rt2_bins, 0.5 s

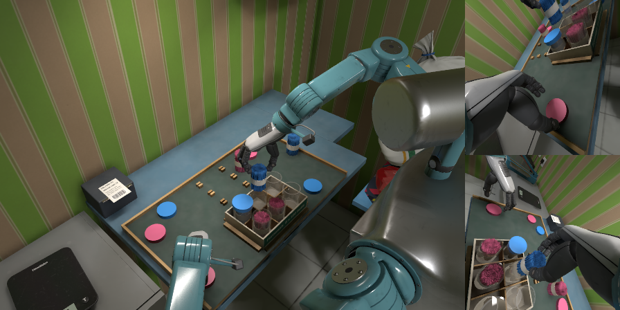R 479 -2 183, 1 0 -100, 70 71 0, 39, tips 15 19 124, 22 73 125, 4 73 125. L 429 265 72, 0 0 -100, -80 60 0, 66, tips 15 -6 124, 21 -88 126, 4 -87 126. Base. Camera 35 558 824, 53 -55 -64, -73 -68 -2

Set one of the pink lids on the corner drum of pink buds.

0 127 127 117 130 130 127 191 128 124 129 127 131 128 129 129 129 128 128 105 128 128 128 79 128 128 128 128 128 128 128 128 128 128 128 128
